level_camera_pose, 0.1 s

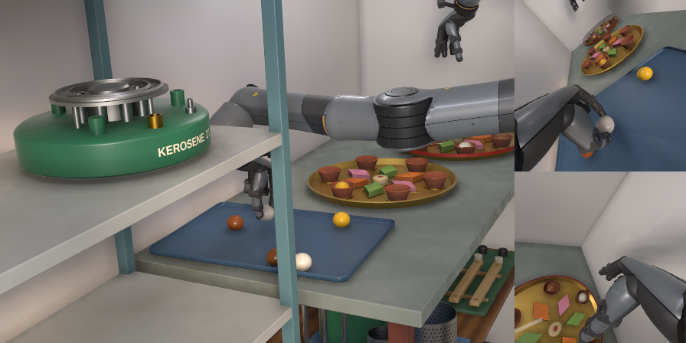R 517 320 2094, 0 100 -2, -19 2 98, 96, tips 17 -13 122, 29 106 123, 6 107 125, -18 107 121. L -20 513 1457, 0 100 0, -40 0 -92, 16, tips 17 -24 123, 25 -67 125, 6 -44 69, -13 -41 62. Base. Camera 568, -2 29 96, 100 7 0
R629580774500600498481502598096t500500500i500500500m500500500r500500500 L495628614500600500460500408016t500500500i500500500m500500500r500500500 B500500500

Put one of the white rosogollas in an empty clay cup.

L504622618500600500466500406001t501497499i500503499
